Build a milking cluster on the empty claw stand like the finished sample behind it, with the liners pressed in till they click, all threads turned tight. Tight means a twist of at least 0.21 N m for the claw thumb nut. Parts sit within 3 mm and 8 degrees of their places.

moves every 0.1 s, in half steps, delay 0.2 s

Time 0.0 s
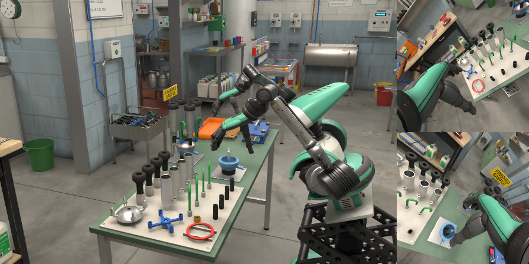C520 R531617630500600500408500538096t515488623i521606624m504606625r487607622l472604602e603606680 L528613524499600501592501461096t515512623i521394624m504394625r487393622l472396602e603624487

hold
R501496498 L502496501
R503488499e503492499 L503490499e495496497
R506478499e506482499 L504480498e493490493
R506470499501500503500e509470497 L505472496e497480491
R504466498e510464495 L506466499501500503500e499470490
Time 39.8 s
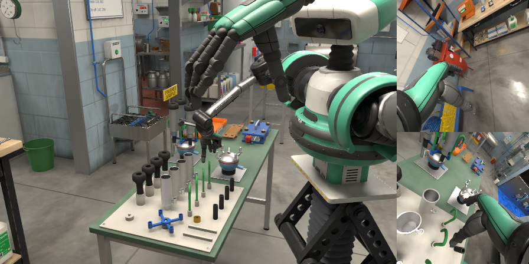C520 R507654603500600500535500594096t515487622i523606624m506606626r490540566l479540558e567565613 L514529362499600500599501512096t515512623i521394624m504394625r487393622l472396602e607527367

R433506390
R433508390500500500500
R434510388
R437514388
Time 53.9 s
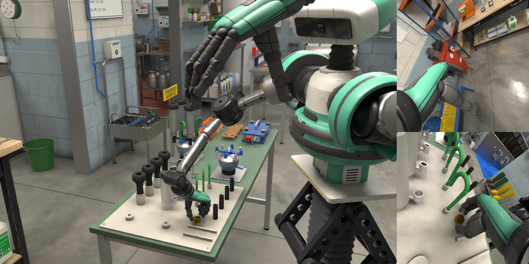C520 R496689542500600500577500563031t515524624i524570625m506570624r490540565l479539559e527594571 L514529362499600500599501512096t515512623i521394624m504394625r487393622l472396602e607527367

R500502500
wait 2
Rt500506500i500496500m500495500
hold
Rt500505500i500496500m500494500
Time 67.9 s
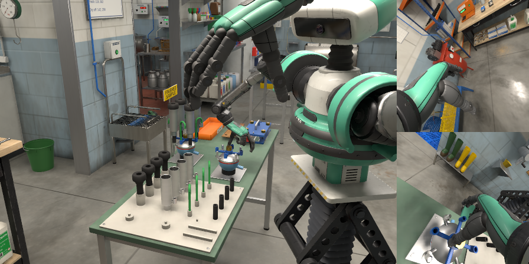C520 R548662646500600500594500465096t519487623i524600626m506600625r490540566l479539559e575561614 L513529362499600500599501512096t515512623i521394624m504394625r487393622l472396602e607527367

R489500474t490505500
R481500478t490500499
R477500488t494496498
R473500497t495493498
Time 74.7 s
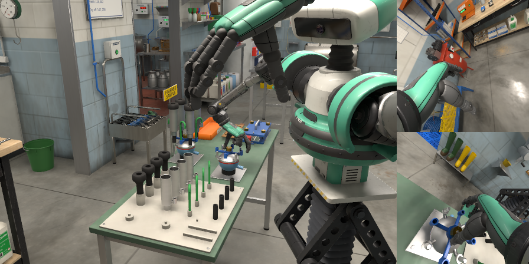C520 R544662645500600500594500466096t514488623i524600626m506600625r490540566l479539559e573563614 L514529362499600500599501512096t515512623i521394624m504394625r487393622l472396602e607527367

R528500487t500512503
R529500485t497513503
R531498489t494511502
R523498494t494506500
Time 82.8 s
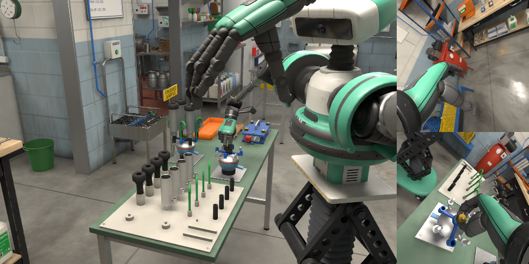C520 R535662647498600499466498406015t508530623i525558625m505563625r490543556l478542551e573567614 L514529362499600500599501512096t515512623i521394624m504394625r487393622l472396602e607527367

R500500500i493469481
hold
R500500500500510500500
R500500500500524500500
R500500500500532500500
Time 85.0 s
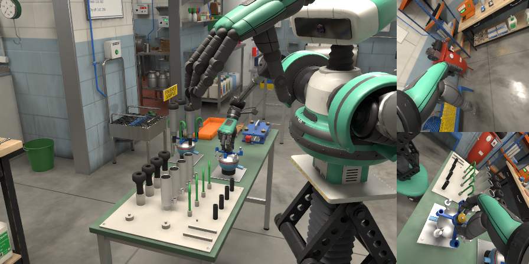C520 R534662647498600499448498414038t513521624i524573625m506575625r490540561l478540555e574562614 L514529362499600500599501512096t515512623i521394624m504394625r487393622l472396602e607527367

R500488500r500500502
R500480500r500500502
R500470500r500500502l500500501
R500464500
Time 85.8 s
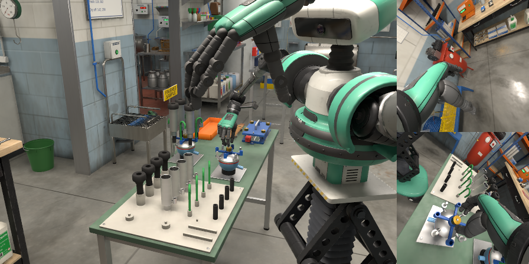C520 R534655647498600499448499414035t515522625i524572625m506572625r490541566l479539559e575555614 L514529362499600500599501512096t515512623i521394624m504394625r487393622l472396602e607527367

hold
R499498476501500498500t500503500i500499501m500498500
R496496447501502498500t500504500i500496501m500497500
R497498420501504498500t500505499i500499500
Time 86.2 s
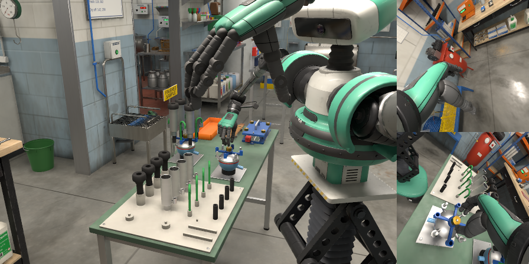C520 R534654647498600499448498414035t515522625i524572625m506572625r490541566l479539559e575555614 L514529362499600500599501512096t515512623i521394624m504394625r487393622l472396602e607527367

R496506402501504498500t501516496i499493498m500492498r500500498l500500498
R500524393501504498500t501500500i500498500m500499500r500499500l501500500
R504542391500504500500t500496501l500500501
R509560394498506499500r500500501
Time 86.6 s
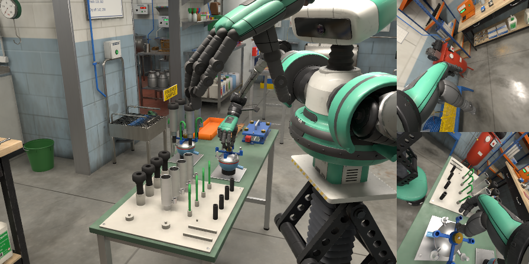C520 R534655632499600500447500416023t515530623i523569625m506567625r490541566l478539559e576543613 L514529362499600500599501512096t515512623i521394624m504394625r487393622l472396602e607527367

R511568405498506499500i500501500
R512566422
R509554442500502500500
R506530466
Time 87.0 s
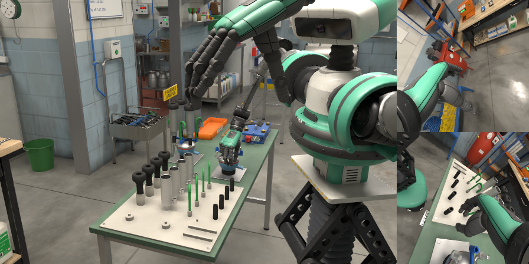C520 R535666610500600500443500418027t515526624i524568626m506568625r490540566l478539560e576544613 L514529362499600500599501512096t515512623i521394624m504394625r487393622l472396602e607527367

R501510487
hold
hold
R489510498
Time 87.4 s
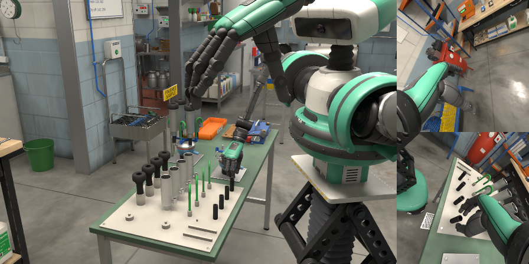C520 R537674602500600501442501418027t515526624i524568626m506568625r490540566l478539560e576548614 L514529362499600500599501512096t515512623i521394624m504394625r487393622l472396602e607527367

R483520494
R487528494
R494528498
R497524501
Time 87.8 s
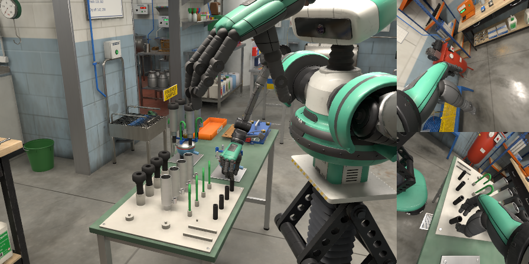C520 R535676601500600500442500418027t515526624i524568626m506568625r490540566l478539560e576551614 L514529362499600500599501512096t515512623i521394624m504394625r487393622l472396602e607527367

R500516500
R500508500
hold
hold
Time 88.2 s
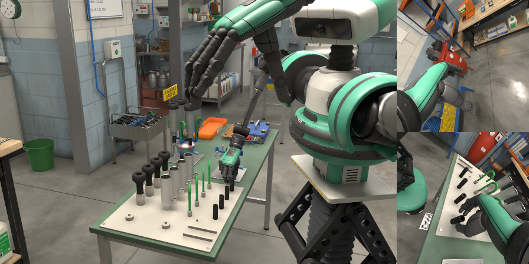C520 R534681601500600500442500418027t515526624i524568626m506568625r490540566l478539560e575556614 L514529362499600500599501512096t515512623i521394624m504394625r487393622l472396602e607527367

hold
Rt500505500i500494500m500495500
hold
Rt500505500i500494500m500495500
Rt500504500i500496500m500496500
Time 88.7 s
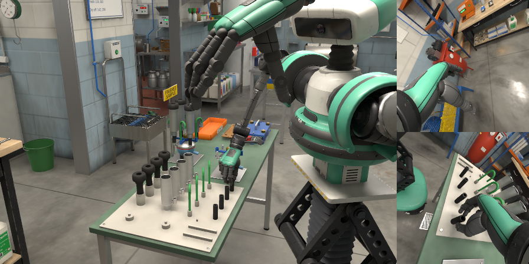C520 R534681601500600500442500418022t515528624i524565626m506565625r490540566l478539560e575556614 L514529362499600500599501512096t515512623i521394624m504394625r487393622l472396602e607527367

Rt500503499i500498499m500498499l501500499
Rt501508497i499495498m500496498r500500498l501500498
Rt501514495i499492497m500494497r500500497l501500497
Rt501515495m500493497r500500497
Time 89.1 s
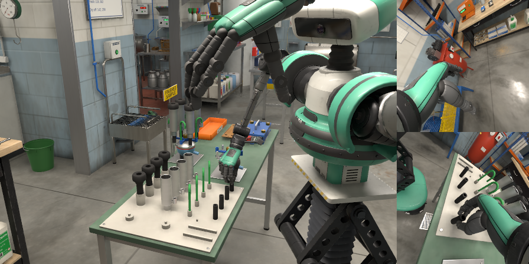C520 R534681601500600500442500418014t515532624i524561625m506561625r490540566l479539559e575556614 L514529362499600500599501512096t515512623i521394624m504394625r487393622l472396602e607527367

R500484500i499492498r500500497l500500497
R500456500r500500497
R500424504500504500500r500500497l500500498
R498400511500508500500r500500497l500501498
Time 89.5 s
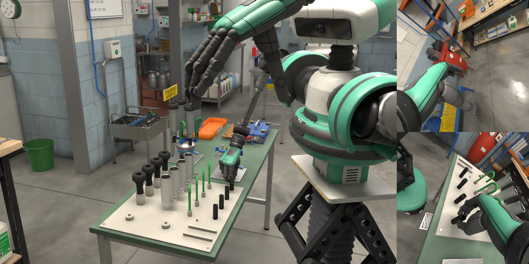C520 R534679601500600500443500418011t515534623i524560625m506560624r490540562l479540556e575555614 L514529362499600500599501512096t515512623i521394624m504394625r487393622l472396602e607527367

R495390530500514500500
R490396560498522499500r500501497l500501498
R485414593498524499500
R483434615500524500500
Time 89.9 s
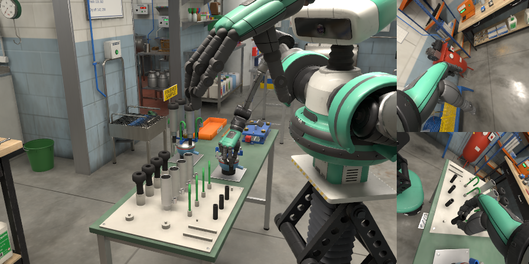C520 R533658605500600501436501423011t515534623i524560625m506560624r491540559l479540553e578538611 L514529362499600500599501512096t515512623i521394624m504394625r487393622l472396602e607527367

R482452627501524498500r499501499l500501499
R482466631501524498500
R482480631500524500500
R486494632501528498500r500502499l500500499
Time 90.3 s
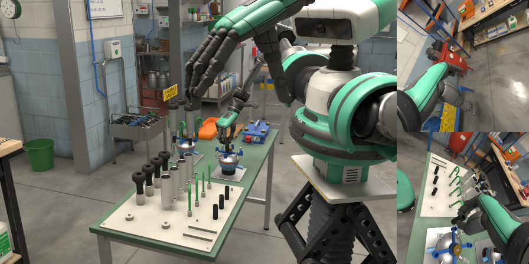C520 R530645629501600501424501435011t515534623i524560625m506560624r490541557l478541552e578531609 L514529362499600500599501512096t515512623i521394624m504394625r487393622l472396602e607527367

R491508621501530498500
R495522599503528499500
R500526567503522499500
R501516532
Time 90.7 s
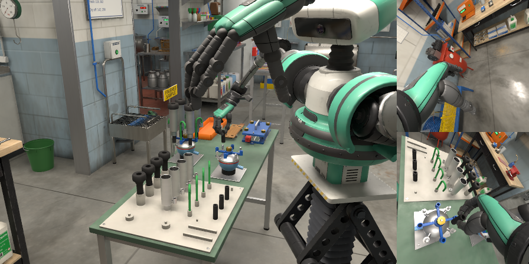C520 R527645655502600500412501452011t515534623i524560625m506560624r490543556l478542551e575543612 L514529362499600500599501512096t515512623i521394624m504394625r487393622l472396602e607527367

hold
hold
hold
hold
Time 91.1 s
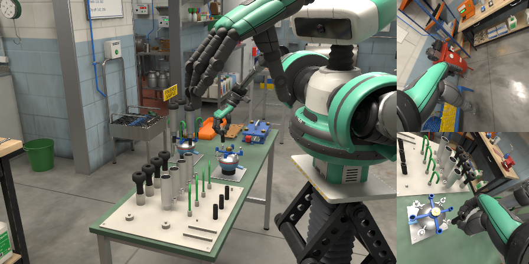C520 R527647662502600500409502458011t515534623i524560625m506560624r490543556l478542551e574551614 L514529362499600500599501512096t515512623i521394624m504394625r487393622l472396602e607527367

hold
R500502500499500502500
R502504501497500505500
R503504499494500506500
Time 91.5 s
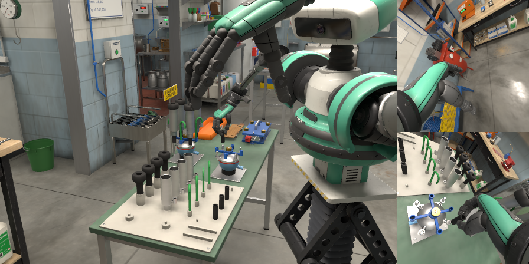C520 R527647661502600500409502458011t515534623i524560625m506560624r490543556l478542551e574551614 L514529362499600500599501512096t515512623i521394624m504394625r487393622l472396602e607527367

R503504499495500504500
R502504501495500504500
R503506499495500504500
R503506499497500505500
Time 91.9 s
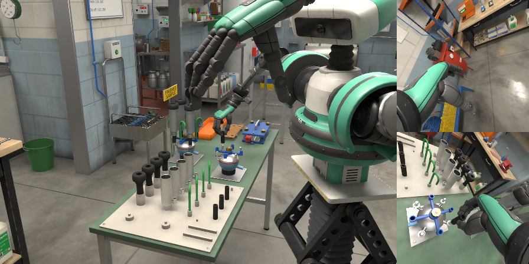C520 R527648661499600497409498458011t515534623i524560625m506560624r490543556l478542551e575553614 L514529362499600500599501512096t515512623i521394624m504394625r487393622l472396602e607527367

R502504501497500505500
R500506500t502514496i498492497m500494498
R500510500
R501510498
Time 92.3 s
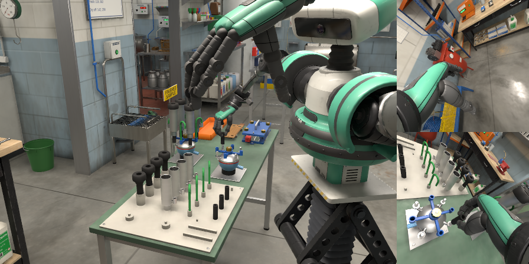C520 R528650662495600494409493458011t515534623i524560625m506560624r490543556l478542551e575557614 L514529362499600500599501512096t515512623i521394624m504394625r487393622l472396602e607527367

R501510498
R501510498
R501510498
R501510498
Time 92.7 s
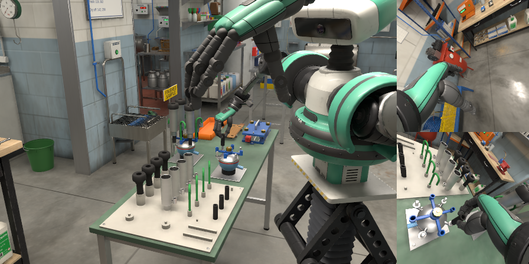C520 R528652661495600494409493458011t515534624i523560625m506560625r490543556l478542551e575558614 L514529362499600500599501512096t515512623i521394624m504394625r487393622l472396602e607527367

R500510500
R500510500
R498510499
R498510499
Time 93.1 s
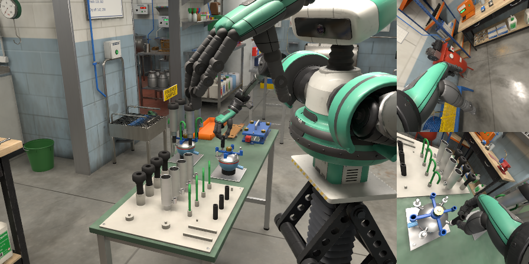C520 R528654661495600494409493458011t515534624i523560625m506560624r490543556l478542551e575560614 L514529362499600500599501512096t515512623i521394624m504394625r487393622l472396602e607527367

R500508500
R501510498
R501510498
R499506502
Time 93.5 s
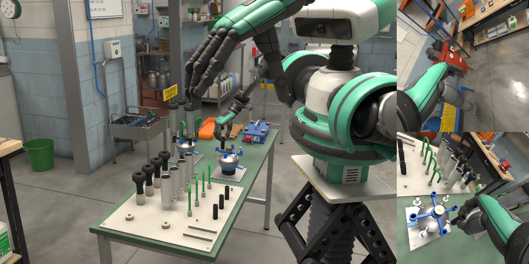C520 R528656661495600494409493458011t515534624i523560625m506560624r490543556l478542551e575563614 L514529362499600500599501512096t515512623i521394624m504394625r487393622l472396602e607527367

R500500500
hold
hold
hold
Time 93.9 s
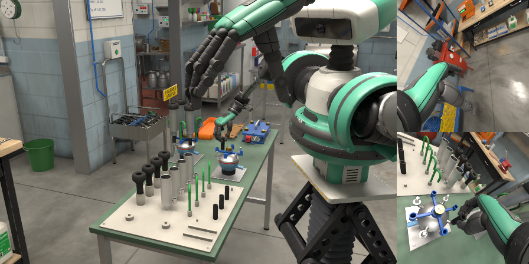C520 R528657661495600494409493458011t515534624i523559625m506560624r490543556l478542551e574564614 L514529362499600500599501512096t515512623i521394624m504394625r487393622l472396602e607527367

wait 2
R498502499t502513496i499493498
Rt501506498i500497499m500497499
R500500500t500499500i500501500m500501500
R501496498t500499500
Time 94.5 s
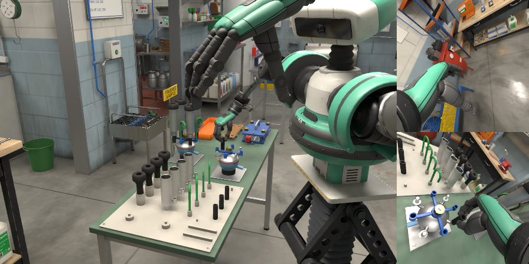C520 R528657661495600494409493458011t515534624i523560625m506560624r490543556l478542551e574564614 L514529362499600500599501512096t515512623i521394624m504394625r487393622l472396602e607527367

R500482500t500499500i500502500m500502500
R500464500t500498500i500502500m500502500
R499442497500494500500t500497500i500504500m500504500
R500432488501490498500t500495500i500506500m500505500r500498504l501499504
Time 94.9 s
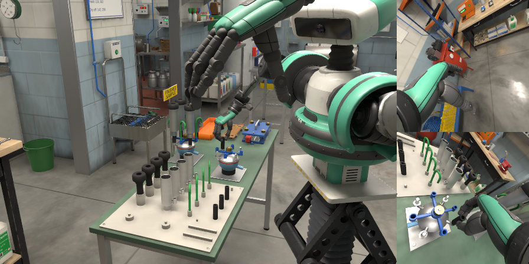C520 R528654661495600494409493458015t515532624i524561625m506562625r490543556l478542551e575562614 L514529362499600500599501512096t515512623i521394624m504394625r487393622l472396602e607527367

R500448452501486498500r500499503l500499503
R503478411501484498500t500497500m500503500r500498506l501498506
R503508385501484498500r500499504l500499503
R503526381500486500500r500500504l500500503
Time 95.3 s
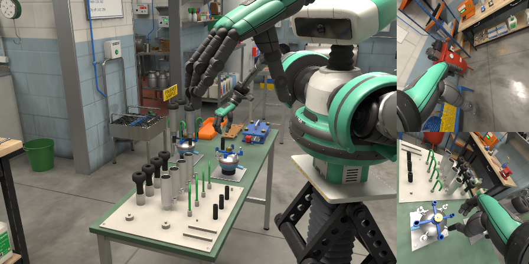C520 R528644654497600495413494451026t515527624i524567625m506567625r490542559l478541554e575549613 L514529362499600500599501512096t515512623i521394624m504394625r487393622l472396602e607527367

R502538382500486500500r500500502l500500502
R503544385500486500500r500500502
R502550387501484498500r500500502
R503556388501484498500r500500502l501500501
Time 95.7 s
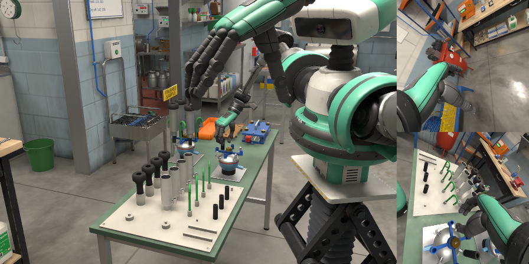C520 R529649630498600496419496442027t515526624i524568625m506568625r490541564l478540558e577536611 L514529362499600500599501512096t515512623i521394624m504394625r487393622l472396602e607527367

R502560390501482498500r500499501
R502560394501478498500r500499501
R502558394503474499500
R502556397503474499500
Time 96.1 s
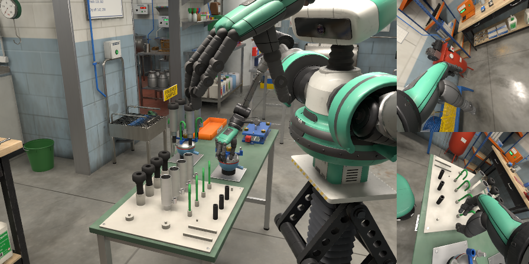C520 R529661607499600497426498432027t515526624i524568625m506568625r490540566l479539559e577538611 L514529362499600500599501512096t515512623i521394624m504394625r487393622l472396602e607527367

R503548411503476499500
R502536430503480499500
R500520460502488501500
R501506484
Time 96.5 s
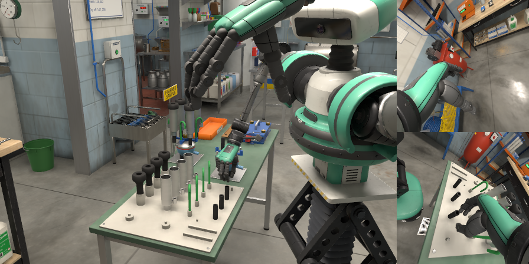C520 R530672587500600500440500420027t515526624i524568625m506568625r490540566l479539559e575547613 L514529362499600500599501512096t515512623i521394624m504394625r487393622l472396602e607527367

hold
hold
R491508499
R483518496
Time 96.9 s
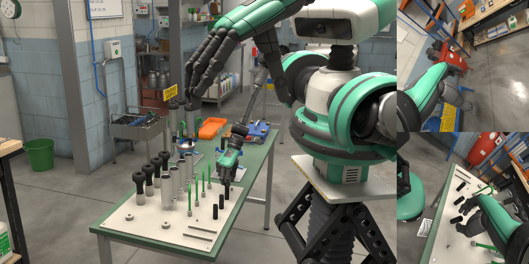C520 R530674583500600500443500418027t515526624i524568625m506568625r490540566l479539559e574550614 L514529362499600500599501512096t515512623i521394624m504394625r487393622l472396602e607527367

R485526497
R492528497
R498524499
R500516500500500500500
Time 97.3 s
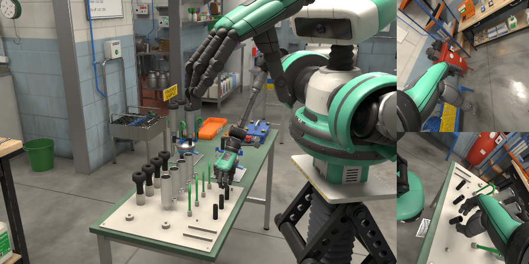C520 R527678583500600500442500418027t515526624i524568625m506568625r490540566l479539559e573554614 L514529362499600500599501512096t515512623i521394624m504394625r487393622l472396602e607527367

hold
R500502500
hold
hold
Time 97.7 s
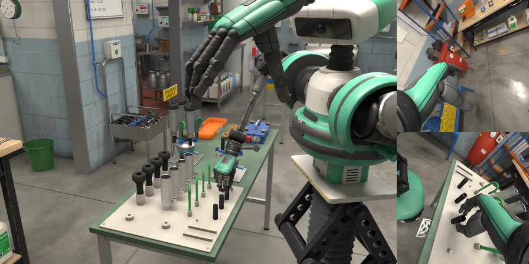C520 R527681583500600500443500418027t515526624i524568625m506568625r490540566l479539559e573558614 L514529362499600500599501512096t515512623i521394624m504394625r487393622l472396602e607527367

Rt500502500i500498500m500498500
Rt500504500i500496500m500496500
Ri500496500
Rt500503500i500496500m500496500
Rt500503500i500496500m500496500
Ri500496500m500496500
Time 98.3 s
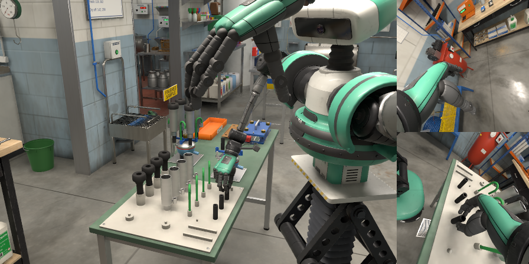C520 R527681583500600500443500418020t515529624i524564625m506565625r490540566l479539559e573558614 L514529362499600500599501512096t515512623i521394624m504394625r487393622l472396602e607527367

Rt500503500
Rt500503499r500500499
Rt501509497i499496498m500497498r500500497l500500498
Rt502515495i499493497m499494497
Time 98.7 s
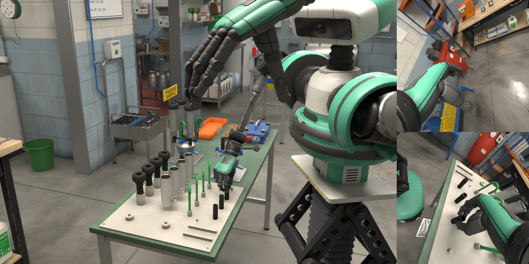C520 R527681583500600500443500418014t515532624i524560625m506561625r490540566l479539559e573558614 L514529362499600500599501512096t515512623i521394624m504394625r487393622l472396602e607527367

R500494500m499494497r500500497l501500497
R500472500i499493498m500494498r500500497
R500442500t501513496r500500497l501500498
R500412504i498492498m500494498r500500497l500500498
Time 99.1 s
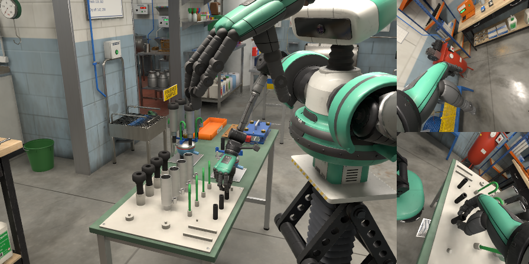C520 R527680583500600500443500418011t515534623i524560625m506560624r490540563l479540556e573557614 L514529362499600500599501512096t515512623i521394624m504394625r487393622l472396602e607527367

R503394514m499493498r500500497l500500498
R512392541
R522400569m500493497r500501498l500501498
R528424597
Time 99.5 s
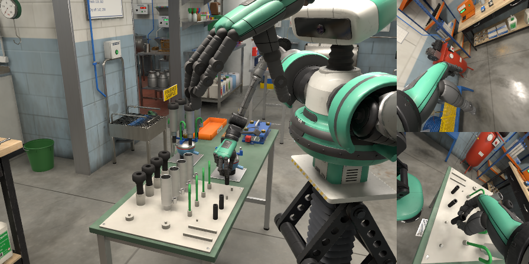C520 R528661585500600501443500418011t515534623i523560625m506560625r491540559l479540554e574541612 L514529362499600500599501512096t515512623i521394624m504394625r487393622l472396602e607527367

R533448614
R537466627499500497500r499501499l500501499
R539478630
R541488629
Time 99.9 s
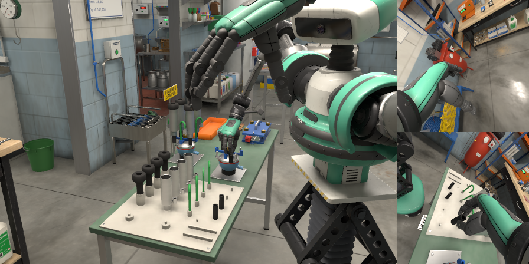C520 R534647605499600500443500418011t515534623i523559625m506560625r491541558l479541552e578526606 L514529362499600500599501512096t515512623i521394624m504394625r487393622l472396602e607527367

R540494626r500501499
R538502625
R536508621503500499500
R531514606
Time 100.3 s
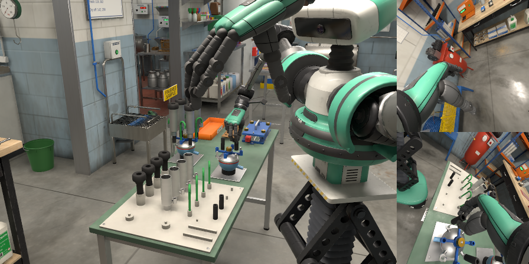C520 R542644632500600500443500418011t515534623i523559625m506560625r490542557l478541551e578531609 L514529362499600500599501512096t515512623i521394624m504394625r487393622l472396602e607527367

R526516586
R515512548
R504504517
R499498502
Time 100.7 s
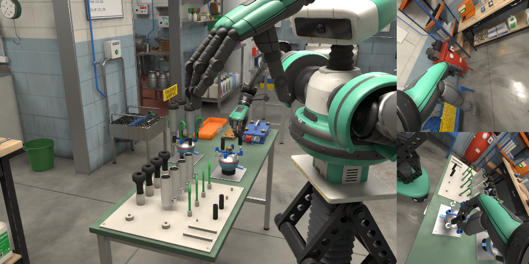C520 R548647653500600500442500418011t515534623i523559625m506560625r490542556l478541551e577546613 L514529362499600500599501512096t515512623i521394624m504394625r487393622l472396602e607527367

hold
R500500500501500498500
hold
R500502500500500500500
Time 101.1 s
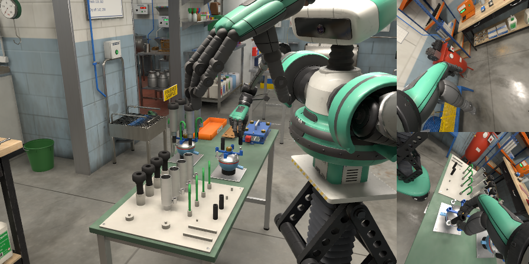C520 R548647653500600501442501418011t515534623i523559625m506560625r490542556l478541551e577548614 L514529362499600500599501512096t515512623i521394624m504394625r487393622l472396602e607527367

R500504500497500501500
R500506500496500502500
R502506501495500504500
R502506501495500504500
